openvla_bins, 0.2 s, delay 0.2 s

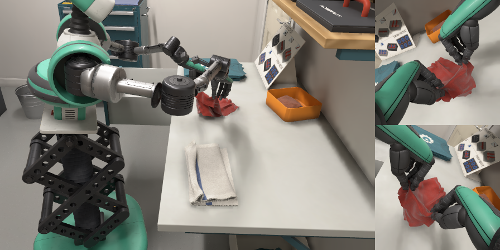R 115 -123 1394, -16 81 57, 40 -47 78, 0, tips 16 43 124, 22 53 126, 5 52 124, -13 47 121, -27 49 110. L 47 -161 1451, 5 91 40, -94 18 -29, 0, tips 16 -38 125, 22 -52 126, 1 -51 125, -12 -47 122, -28 -49 109. Base. Camera 1520, 2 -86 -51

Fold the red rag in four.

128 128 128 128 128 128 0 128 128 128 128 128 128 128 128 128 128 128 128 128 128 128 128 128 128 128 128 128 0 128 128 128 128 128 128 128 128 128 128 128 128 128 128 128 128 128 128
